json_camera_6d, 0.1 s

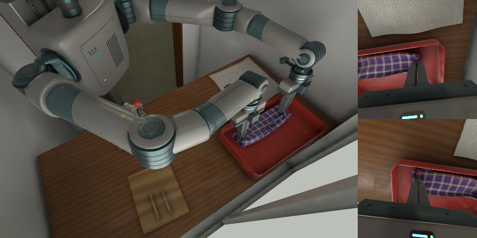R 254 58 747, 14 62 77, 85 -47 22, 2. L 452 -44 801, 8 65 75, 86 -43 27, 4. Base. Camera 1527, -3 -52 -86
{"right": {"position": [0.254, 0.058, 0.747], "rotation": [-0.501, -0.630, 0.593, 0.853, -0.473, 0.219], "gripper": 0.002}, "left": {"position": [0.452, -0.044, 0.801], "rotation": [-0.498, -0.628, 0.598, 0.863, -0.425, 0.273], "gripper": 0.004}, "base": [0.000, 0.000, 0.000]}

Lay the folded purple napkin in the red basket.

{"right": {"position": [0.256, 0.070, 0.768], "rotation": [-0.501, -0.629, 0.595, 0.853, -0.475, 0.216], "gripper": 0.030}, "left": {"position": [0.455, -0.031, 0.822], "rotation": [-0.499, -0.626, 0.599, 0.862, -0.428, 0.270], "gripper": 0.030}, "base": [0.000, 0.000, 0.000]}
